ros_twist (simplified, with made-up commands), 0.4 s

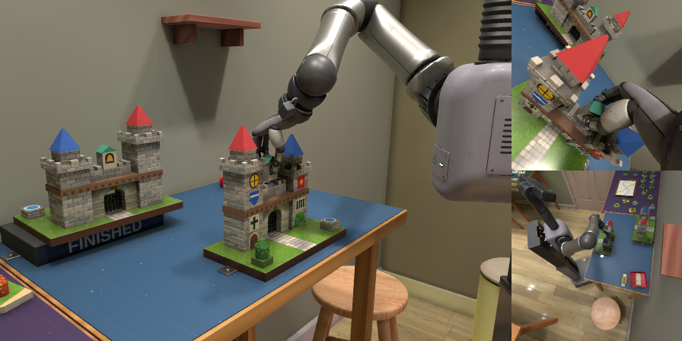R 422 -77 158, 0 0 -100, 84 -55 0, 18, tips 13 24 104, 17 54 105, 3 54 105, -11 48 102. Base. Camera 344 741 352, 12 -96 -24, -99 -12 0

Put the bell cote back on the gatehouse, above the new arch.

twist: {linear: {x: -0.001, y: 0.000, z: -0.024}, angular: {x: 0.01, y: -0.03, z: 0.01}}
gripper: {position: 0.003}
thumb: {thumb_x: 0.000, thumb_y: 0.000, thumb_z: 0.000}
index: {index_x: 0.000, index_y: 0.000, index_z: 0.000}
middle: {middle_x: 0.000, middle_y: 0.000, middle_z: 0.000}
ring: {ring_x: 0.000, ring_y: 0.000, ring_z: 0.000}
cmd_vel: {linear: {x: 0.000, y: 0.000}, angular: {z: 0.000}}
